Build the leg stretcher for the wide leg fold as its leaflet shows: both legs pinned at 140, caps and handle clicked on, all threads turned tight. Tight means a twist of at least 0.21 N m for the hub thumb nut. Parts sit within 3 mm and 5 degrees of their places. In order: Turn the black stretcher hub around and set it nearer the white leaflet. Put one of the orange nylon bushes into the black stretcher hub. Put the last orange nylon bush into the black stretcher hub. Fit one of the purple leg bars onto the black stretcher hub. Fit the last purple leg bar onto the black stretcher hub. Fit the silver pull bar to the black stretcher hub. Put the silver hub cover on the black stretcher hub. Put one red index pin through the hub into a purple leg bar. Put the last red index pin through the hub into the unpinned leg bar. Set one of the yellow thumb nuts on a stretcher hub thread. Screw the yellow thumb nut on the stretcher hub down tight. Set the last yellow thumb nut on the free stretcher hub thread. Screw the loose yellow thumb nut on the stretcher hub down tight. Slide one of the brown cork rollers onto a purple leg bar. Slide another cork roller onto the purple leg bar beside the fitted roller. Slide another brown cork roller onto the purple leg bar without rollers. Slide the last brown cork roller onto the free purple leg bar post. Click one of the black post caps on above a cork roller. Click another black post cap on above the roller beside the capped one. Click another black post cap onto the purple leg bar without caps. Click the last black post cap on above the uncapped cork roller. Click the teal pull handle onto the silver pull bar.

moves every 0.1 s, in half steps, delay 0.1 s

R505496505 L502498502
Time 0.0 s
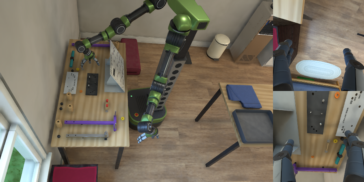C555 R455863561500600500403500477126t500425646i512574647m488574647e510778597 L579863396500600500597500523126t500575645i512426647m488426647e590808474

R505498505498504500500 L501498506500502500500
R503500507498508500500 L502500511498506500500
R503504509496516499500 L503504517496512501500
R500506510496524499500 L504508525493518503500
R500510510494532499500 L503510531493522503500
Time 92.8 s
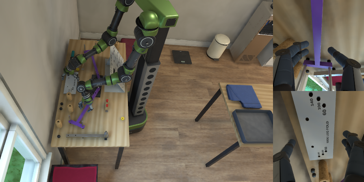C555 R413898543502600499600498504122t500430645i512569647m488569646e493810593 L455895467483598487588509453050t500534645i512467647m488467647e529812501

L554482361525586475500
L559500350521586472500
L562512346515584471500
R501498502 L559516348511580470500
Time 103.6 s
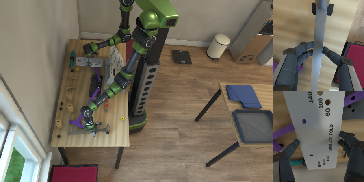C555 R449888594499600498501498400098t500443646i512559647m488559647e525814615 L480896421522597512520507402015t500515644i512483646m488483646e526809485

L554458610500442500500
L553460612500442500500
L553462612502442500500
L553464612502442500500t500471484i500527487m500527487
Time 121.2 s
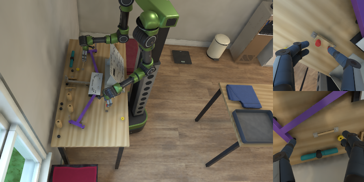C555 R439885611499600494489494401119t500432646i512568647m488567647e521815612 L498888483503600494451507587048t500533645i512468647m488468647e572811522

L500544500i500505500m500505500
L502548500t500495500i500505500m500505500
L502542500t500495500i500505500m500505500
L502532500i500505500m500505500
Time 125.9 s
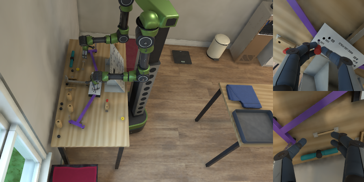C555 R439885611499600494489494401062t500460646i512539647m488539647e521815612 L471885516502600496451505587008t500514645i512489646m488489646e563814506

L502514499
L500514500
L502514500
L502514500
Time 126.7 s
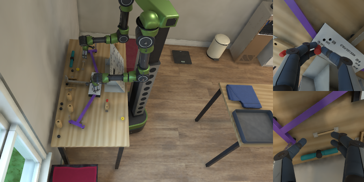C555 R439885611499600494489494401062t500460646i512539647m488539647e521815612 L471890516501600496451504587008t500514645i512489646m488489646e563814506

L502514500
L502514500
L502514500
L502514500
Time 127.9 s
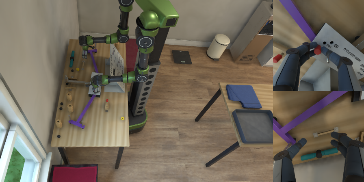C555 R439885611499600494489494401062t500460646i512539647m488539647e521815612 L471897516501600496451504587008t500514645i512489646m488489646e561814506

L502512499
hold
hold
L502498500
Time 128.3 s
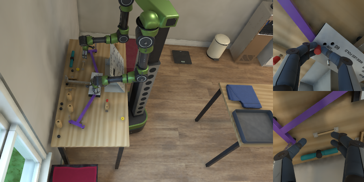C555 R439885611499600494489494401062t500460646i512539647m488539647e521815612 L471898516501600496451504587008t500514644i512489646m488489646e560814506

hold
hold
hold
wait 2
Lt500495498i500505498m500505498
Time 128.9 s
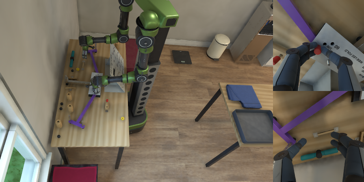C555 R439885611499600494489494401062t500460646i512539647m488539647e521815612 L471898516501600496451504587008t500514645i512489646m488489646e560814506

Lt500498500i500501500m500501500
L502496499t500501500i500499500m500499500
L502494499t500502500i500498500m500498500
L502488500t500503500i500497500m500497500
L502480500t500505500i500494500m500494500
L504464499500502500500t500513500i500485500m500486500
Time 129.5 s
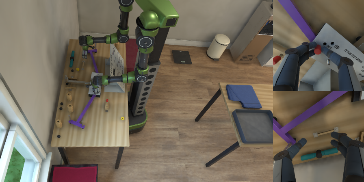C555 R439885611499600494489494401062t500460646i512539647m488539647e521815612 L471898516501600496451504587013t500516645i512487646m488486646e561814506

L510450494500506500500t500515500i500483500m500483500
L532440479500518500500
L557440458498532500500
L587452437498544500500
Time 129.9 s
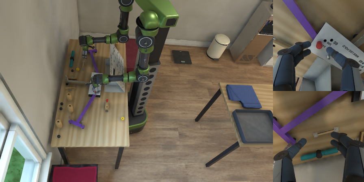C555 R439885611499600494489494401062t500460646i512539647m488539647e521815612 L472891515501600496453504588042t500531645i512471647m488471646e563814507

L607466423496550499500
L609484421497550497500
L600496427497548497500
L577512444499540498500
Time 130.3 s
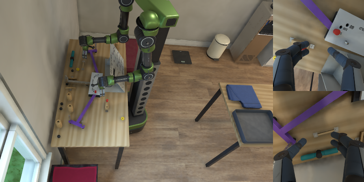C555 R439885611499600494489494401062t500460646i512539647m488539647e521815612 L486885504500600495476505597047t500533645i512468646m488468646e573812512

L557522460499534498500
L537524476499524498500
L524520485498516500500
L512510493498510500500
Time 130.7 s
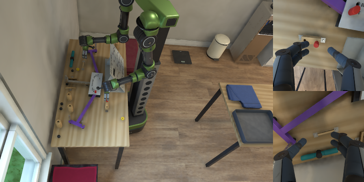C555 R439885611499600494489494401062t500460646i512539647m488539647e521815612 L497887497500600494496506600047t500533645i512468646m488468646e574811516

L507504496
hold
hold
hold
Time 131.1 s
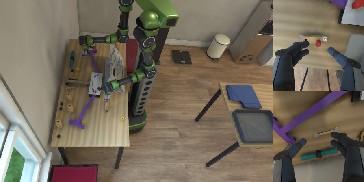C555 R439885611499600494489494401062t500460646i512539647m488539647e521815612 L498888496499600493501507600047t500533645i512468646m488468646e574811517

L502516500t500496500i500504500m500504500
L502532500500498498500i500505500m500505500
L502546500t500496500
L500548500t500496500i500505500m500505500
L502542500t500496500i500505500m500505500
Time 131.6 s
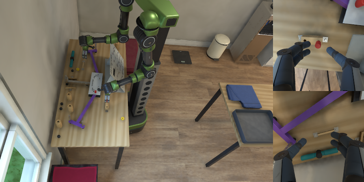C555 R439885611499600494489494401062t500460646i512539647m488539647e521815612 L498892496500600493500507600040t500529645i512472646m488472646e573811516

L502530500t500496500i500505500
L502518500t500496500i500505500m500505500
Lt500496500i500505500m500504500
Lt500496500i500505500m500504500
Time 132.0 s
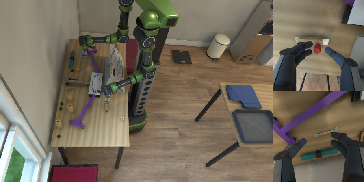C555 R439885611499600494489494401062t500460646i512539647m488539647e521815612 L498898496501600493500507600030t500524645i512478646m488477646e572812516

Lt500496500i500505500m500504500
Lt500496500i500505500m500504500
Lt500496500i500505500m500504500
Lt500496500i500505500m500504500
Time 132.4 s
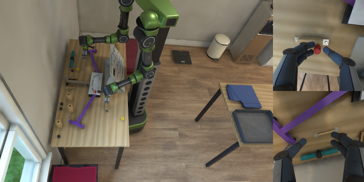C555 R439885611499600494489494401062t500460646i512539647m488539647e521815612 L498899496501600493500507600020t500520645i512484646m488482646e571812515

Lt500496500i500505500m500504500
Lt500496500i500505500m500504500
Lt500496500i500505500m500505500
Lt500501500i500500499m500502500
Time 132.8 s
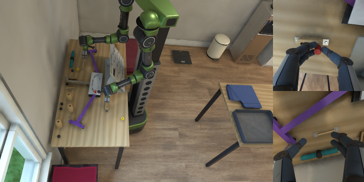C555 R439885611499600494489494401062t500460646i512539647m488539647e521815612 L498899496501600493500507600011t500515645i512489647m488486647e571812515

Lt500497499i500503499m500502499
Lt500493497i500505498m500504498
Lt500491497i500506498m500505498
L502496500t500494498i500505498m500504498
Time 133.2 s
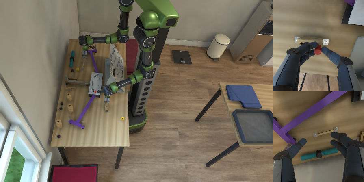C555 R439885611499600494489494401062t500460646i512539647m488539647e521815612 L498899496501600493500507600009t500515645i512490647m488487647e571812515

L502488500m500505498
L502472500
L502452500
L497428505
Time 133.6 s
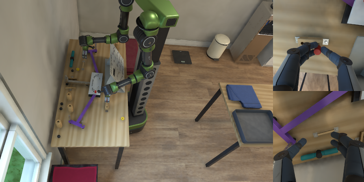C555 R439885611499600494489494401062t500460646i512539647m488539647e521815612 L498897496501600493500507600008t500514645i512490646m488487646e572812516

L488404514
L467400535
L436414563
L406442591498502500500t500493497i500506498m500507498
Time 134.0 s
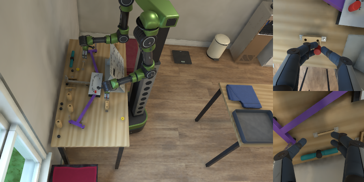C555 R439885611499600494489494401062t500460646i512539647m488539647e521815612 L496884497500600493500507600008t500514645i512490646m488487646e575811516

L389470611t500492497
L390490626i500507497m500508497
L399500638
L421506650
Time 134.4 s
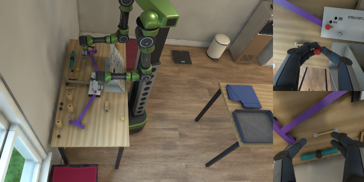C555 R439885611499600495489494401062t500460646i512539647m488539647e521815612 L481877512501600492501508600007t500513645i512491646m488487647e566813507

L445508662i500506498
L472508668500500500500
L494510671
L508512662
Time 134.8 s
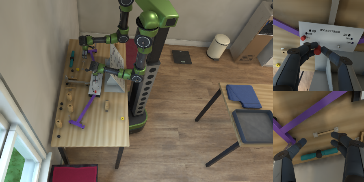C555 R439885611499600495489494401062t500460646i512539647m488539647e521815612 L470878537501600491501509600007t500514645i512491646m488487646e553815505

L516518646
L517522619
L515526592
L510528560
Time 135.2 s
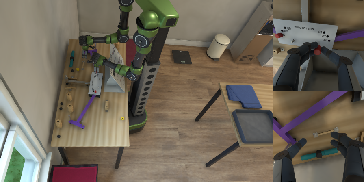C555 R439885611499600494489494401062t500460646i512539647m488539647e521815612 L471880561501600491501509600007t500514645i512491646m488487646e546814508

L508526535
L505520515
hold
hold
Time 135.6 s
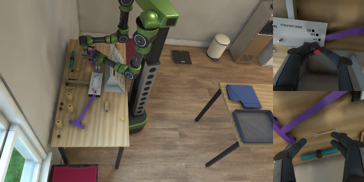C555 R439885611499600494489494401062t500460646i512539647m488539647e521815612 L472885569501600491501509600007t500514645i512491646m488487646e543814510

hold
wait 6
L503498497
L501498494502500500500
L499502494
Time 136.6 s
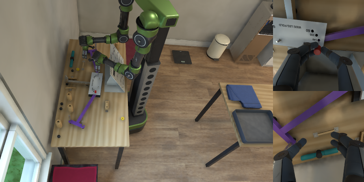C555 R439885611499600494489494401062t500460646i512539647m488539647e521815612 L472885569501600492501508600007t500514645i512491646m488487646e543814510

L499506496
L501512496
L500512498
L502514499
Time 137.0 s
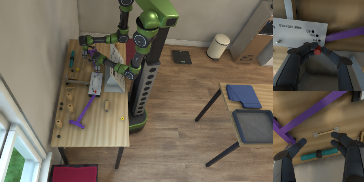C555 R439885611499600494489494401062t500460646i512539647m488539647e521815612 L472886568501600492501508600007t500514645i512491646m488487646e543814510

L502514500
L502514500
L502514500
L502514500
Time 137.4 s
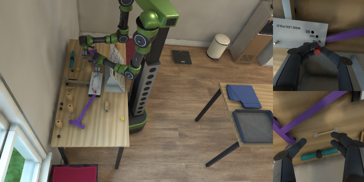C555 R439885611499600494489494401062t500460646i512539647m488539647e521815612 L471889568501600492501508600007t500514645i512491646m488487646e543814511

L502516499
L502516499
L502514499
L502514499
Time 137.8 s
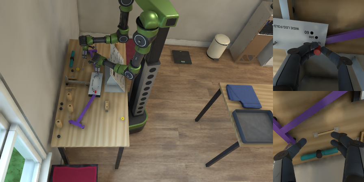C555 R439885611499600494489494401062t500460646i512539647m488539647e521815612 L471891568501600492501508600007t500514645i512491646m488487646e542814511

L502514499
L502514499
L502514499
L502514499
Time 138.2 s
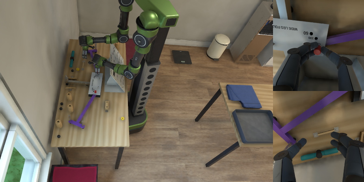C555 R439885611499600494489494401062t500460646i512539647m488539647e521815612 L471894568501600492501508600007t500514645i512491646m488487646e542814511

L502514499
L502514500
L502516500
L502516500
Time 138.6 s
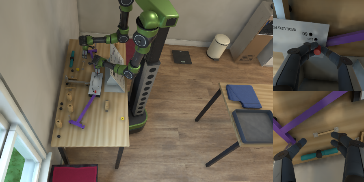C555 R439885611499600494489494401062t500460646i512539647m488539647e521815612 L471896568501600492501508600007t500514645i512491646m488487646e541814511

L502514499
L502512499
hold
L502498499
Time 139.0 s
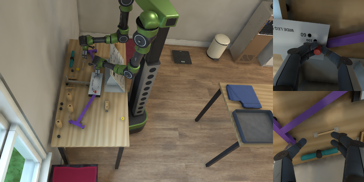C555 R439885611499600494489494401062t500460646i512539647m488539647e521815612 L471898568501600492501508600007t500513645i512491646m488487646e541814512

L502498499
hold
hold
hold
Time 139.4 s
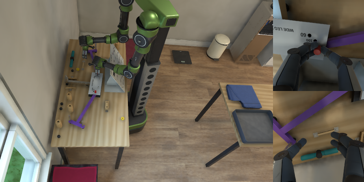C555 R439885611499600494489494401062t500460646i512539647m488539647e521815612 L471898568501600493501507600007t500513645i512491646m488487646e541814512

hold
R490504481 Lt500493498i500505498
R474514461 L502498499t500497499i500502499m500503499
R453526429 L502496499t500501500i500499500m500499500
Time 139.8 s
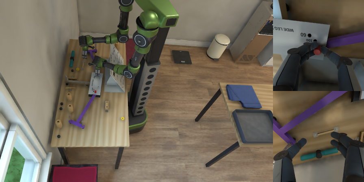C555 R438885610499600494489494401062t500460646i512539647m488539647e521815612 L472898568501600492501508600007t500514645i512491646m488487646e541814512

R440538407 L502494499t500502500i500498500m500498500
R432544397 L500488498t500503500i500497500m500497500
R434548400 L502478499t500503500i500496500m500496500
R446546415 L501458496t500509500i500487500m500491500
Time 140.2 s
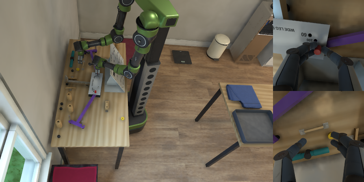C555 R429891596499600495489495401062t500460646i512539647m488539647e509814609 L471897568501600492501508600013t500517645i512488646m488485647e541814512

R460542437 L503440488500498500500t500517500i500480500m500483500
R477532459 L502426459500492500500t500520500i500478500m500481500
R489524479 L500426424500486500500t500514500i500484500
R497514489 L496442380500478500500
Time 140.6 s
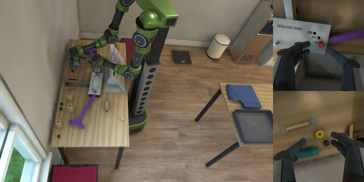C555 R422898586500600495489495401062t500460646i512539647m488539647e496812603 L471888565501600493499507600049t500534645i512468647m488468647e544814510

L496464347500472500500
L495486326500468500500
L496500318500466500500
L501512315500466500500
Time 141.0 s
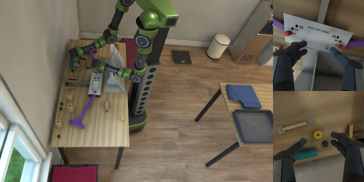C555 R422899585499600494489494401062t500460646i512539647m488539647e495811602 L470882542502600494484506599058t500538645i512463647m488463647e553815505

L509516317498464500500
L525520319498464501500
L544522324498462501500
L567524331498462501500
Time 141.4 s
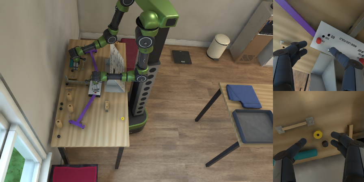C555 R422899585499600494489494401062t500460646i512539647m488539647e495811602 L472885513503600495465506594058t500538645i512463647m488463647e560814506

L590524341498462501500
L611522356498462500500
L630522371498462500500
L644522387498464500500
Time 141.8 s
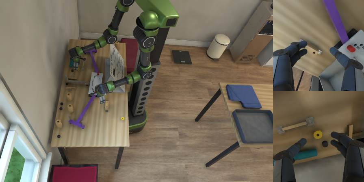C555 R422899585499600494489494401062t500460646i512539647m488539647e495811602 L486888488504600496447505584058t500538645i512463647m488463647e567813513

L656522400498464500500
L660524409498466500500
L660526415498466500500
L648528422498470500500
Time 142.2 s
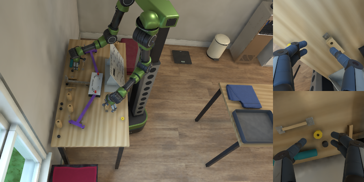C555 R422899585499600494489494401062t500460646i512539647m488539647e495811602 L509892472504600497431504573058t500538645i512463647m488463647e567811527

L631532435498474500500
L605534449499480498500
L577536463499484498500
L552530473
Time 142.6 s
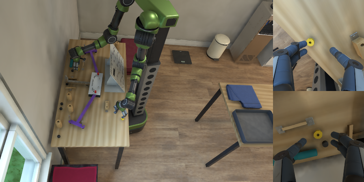C555 R422899585499600494489494401062t500460646i512539647m488539647e494811602 L529896462503600498422504562058t500538645i512463647m488463647e556811532

L532522485499494498500
L520512493
hold
hold
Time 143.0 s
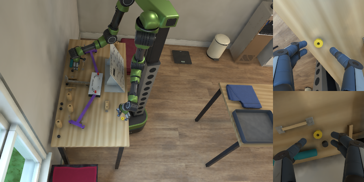C555 R422899585499600494489494401062t500460646i512539647m488539647e495811602 L534900459504600497420505559058t500538645i512463647m488463647e552811530

hold
hold
R500514502502500500500t500505500i500495500m500495500
R499530504
R499544504t500505500i500495500m500495500
